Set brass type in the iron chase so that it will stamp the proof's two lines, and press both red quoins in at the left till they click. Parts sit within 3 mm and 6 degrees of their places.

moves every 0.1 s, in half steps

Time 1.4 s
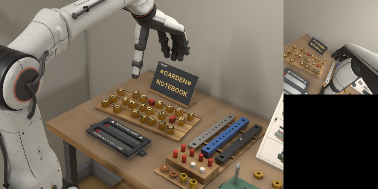C531 R510637534500600500563500577136t521485675i530648677m506649678r482650673l460647646e440587417

hold
B497505500
B490515500
R496498499 B482527500
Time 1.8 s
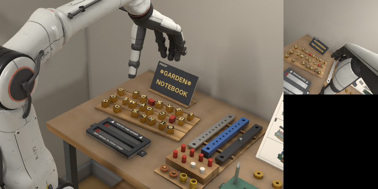C531 R506637534499600500563500578136t521485675i530648677m506649678r482650673l460647646e437587418

B477534499
B479531499
R500500500 B487519500
hold
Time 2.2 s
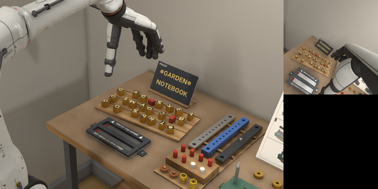C531 R491637535500600500563500577136t521484675i530648677m506649678r482650673l460647646e422587419

hold
hold
hold
hold
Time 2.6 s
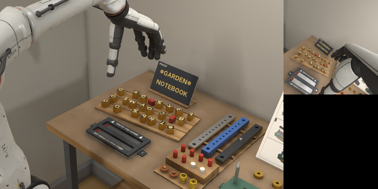C531 R493637535500600500563500577136t521484675i530648677m506649678r482650673l460647646e422587419

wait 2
Rm500499500
Ri498500500m500483501r500491501l500499501
Ri495500500m500438481r500454496l502475509
Ri493500499m502419447r502414462l507431500
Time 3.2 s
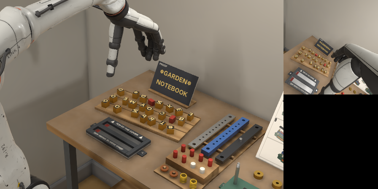C531 R492637535500600500563500577130t521485675i528648677m505624677r482634674l461641649e422587419

Ri494500499m503437436r503423433l510412463
Rm503474453r503459429l507439435
Rr501491459l503479442
Rm501499491r501499486l500500472
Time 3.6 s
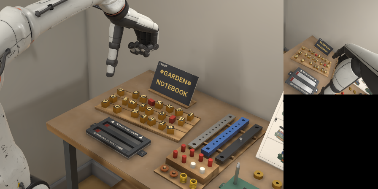C531 R492637535500600500563500577099t521484675i522648676m509561612r486557598l469554594e422587419

Rm500501494r500500497l501500495
R503504500500502500500t500502501i500490502r500501498l501500497
R518528504503512497500t500508501i500484502m500500498
R537558509506524494500t500512501i500482501
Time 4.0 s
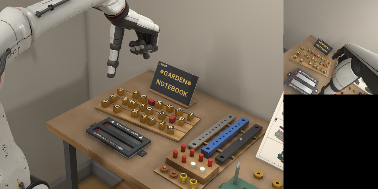C531 R494640536500600501566499575093t522486676i522639678m509562606r486557594l470555586e422587419

R551580512504534496500t500514501i500486500l500500499
R559592515501538499500i500487500
R561600516500540500500i500486501
R561604516500540497500t499502498i499487500
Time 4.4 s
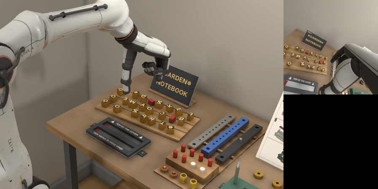C531 R506659539501600502584498555068t522501677i522620678m509562605r486557594l470555585e427586427

R559602518500540497500t500508499i500488500
R558602516500538497500t500511500i500488500
R558604516499538496500t500512500i500488500
R554602515499536496500t500512500i500488500
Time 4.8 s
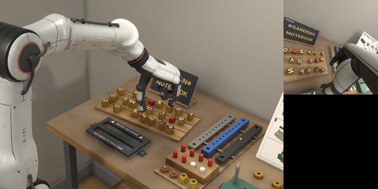C531 R519681543502600501596498528050t521511677i522604678m509562605r486557594l470555585e437587443

R545586512501532496500t500511500i500494500
R537564509501524496500t500511500i500495500
R521536504500514497500t500511500
Rt500512500
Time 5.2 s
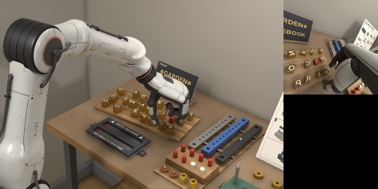C531 R526696545503600500599497512035t521523677i522597678m509561605r486557594l470555585e444590455

Rt500512500
Rt501510498i501488497m500500499r500500498l501500498
Rt500501500i499500500m499500500r500499500l501500500
Rt500501500i500499500r500499500
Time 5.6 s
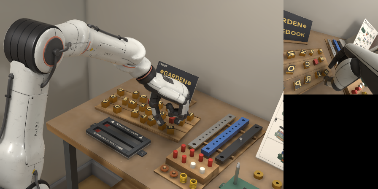C531 R526696546503600500599497511017t522537676i522590677m509561605r486557593l470555584e444590455

Rt500513498i501491498m500500498r500500498l500501498
Rt500501500i500503500m500500501r500501500l500501500
Rt500499501i499505501m500500501
Rr500500502l500499501
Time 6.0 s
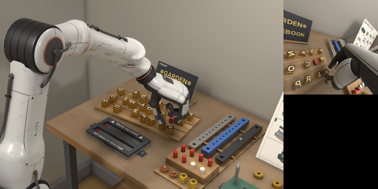C531 R526696546503600500599497511016t522540676i522593677m509562605r486557593l470556584e444590455

hold
Rt500499500
Rl501500500
R500496497
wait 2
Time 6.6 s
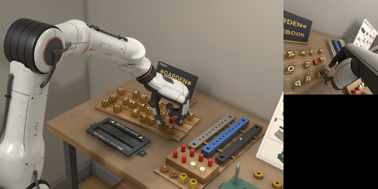C531 R526696545503600500599497511020t521537677i522595678m509562606r486557594l470555584e444590455

hold
R503510500503500500500t500506500i500495500
R506522500503502500500
R506526500i501494500
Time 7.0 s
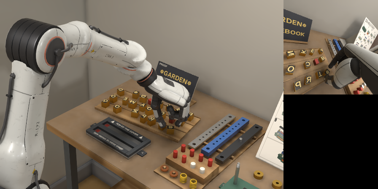C531 R527699546503600501599497510013t522542677i522591678m509561606r486557594l470555584e445590456

R501522499t500505500i501494500
R500512497t500504500i501494500
R499504499t499504500i500494500
Rt500502499i499496499
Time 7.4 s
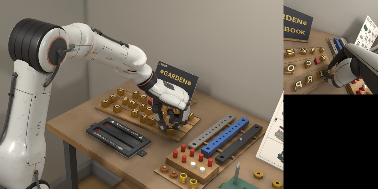C531 R527701546503600501599496510008t521545677i523587679m509561606r486557594l470555584e446591458

Rt501507498i500493497m500500497r500500497l500501498
Rt501512496i501488495m500499495r500500496l501500496
Rt502513496i502488496r500500496l501501496
R500496497m500500495r500500496l501501496
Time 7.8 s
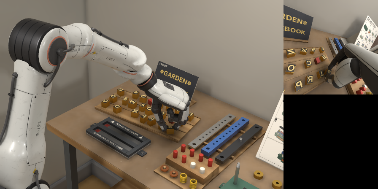C531 R527702546503600501599497510006t521545676i522586678m509561601r486557590l470556581e446591458

R500488497m500500495r500500496l501501496
R500466497r500501496
R496446496500496500500t501512497m500500496r500501496l500501497
R471454481500474500500m500500496r500501496l500501497
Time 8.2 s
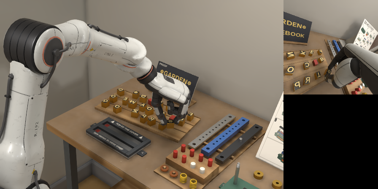C531 R526694545504600501599496513007t521546676i522586678m509562596r486558585l470557576e444590455

R444474468500452500500
R431490458500442500500m500500496r499501496l500501497
R430496457499440501500
R437500461499446501500m500501497r499502498l500501498
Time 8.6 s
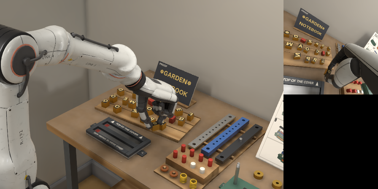C531 R512692537504600501585496553007t521545676i522586678m509562591r486558581l469559573e434586438

R445502467501454501500
R454506473501462504500m500502498r500502499
R462508476500468503500
R468508481500472503500
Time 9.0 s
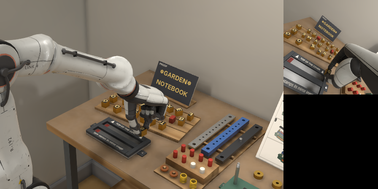C531 R503694532503600502567496574008t521546676i522586678m509564589r486560580l469559572e427586428

R475506486501478501500
R486504491501488501500
hold
R499500499
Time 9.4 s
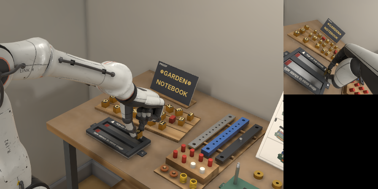C531 R500695530503600503561496579008t521546676i522586678m509564589r486560580l469559572e425586426

hold
hold
R501508499500502503500
R501516499500504503500
R501520499
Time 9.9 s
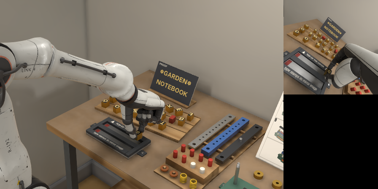C531 R500696530501600503562497578008t521546676i522586678m509564589r486560580l469559572e426586427

R500516500
R500514500
R499512499
R500506497
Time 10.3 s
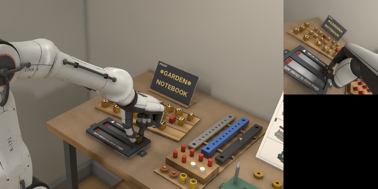C531 R500700530501600503563497578008t521546676i522586678m509564589r486560580l469559572e427586428

hold
hold
hold
R503504497t501506499i501494499
R506506494t501500500i500499500
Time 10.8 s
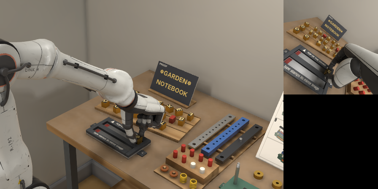C531 R500700530501600503563497578008t521545676i522586678m509564589r486560580l469559572e427586429

Rt500499500i500501500
Rt500498500i500501500
R500498497t499498500i499502500
R501494499t499497500i499502500
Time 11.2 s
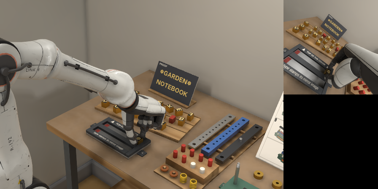C531 R501701530501600503563497578010t522544676i522588678m509564589r486560580l469559572e428586429

R500478500t499493500i499508499m500499506r500499502l501498504
R499464504500498500500t500494500r500497509l500498504
R495470524500490500500i500505500m500498511l501498508
R491486548500478500500t501499500m500500506r500499505l501498506
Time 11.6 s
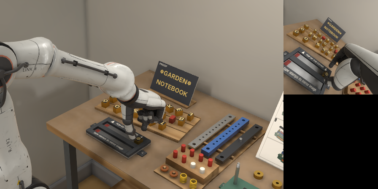C531 R500695532501600503560497580020t521537676i522596678m509562596r486557587l469557577e427586428

R486494569500466500500m500502505r500500503l500500504
R482494585500458500500m500500503r500500503l500500502
R479494599503452500500m499500503l500500503
R477494609503448500500m499500503r500500503
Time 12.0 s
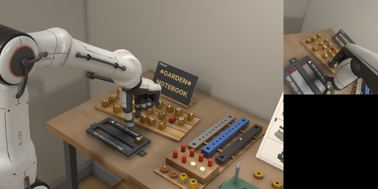C531 R497694549501600502534498594021t521537676i522596678m509562602r486557591l469556582e435586439

R476494619503444503500m500500503r500500503
R475496623503442503500l501500501
R474500626504440501500
R473502624504440501500m500500501
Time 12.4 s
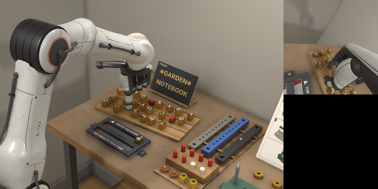C531 R492694572500600501497499600021t521537676i522596678m509562605r486557594l470556584e448592460

R476504616506446503500
R477504609506450503500
R480506595503454503500
R484506578503462503500
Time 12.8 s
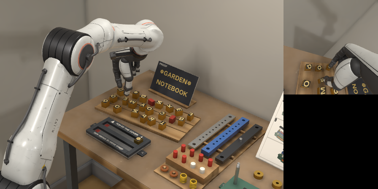C531 R486695599499600501453498588020t521537676i522596678m509562605r486557594l470556584e459607483

R489504552504476501500
R496500521504490501500
hold
hold
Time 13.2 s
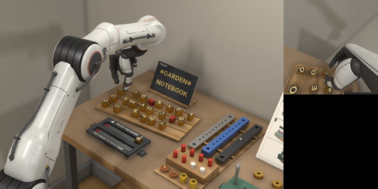C531 R484696606498600502443497582020t521537676i522596678m509562605r486557594l470556584e461614490

hold
R500500497
R499510499t500504500i500495500
R496520501503500500500
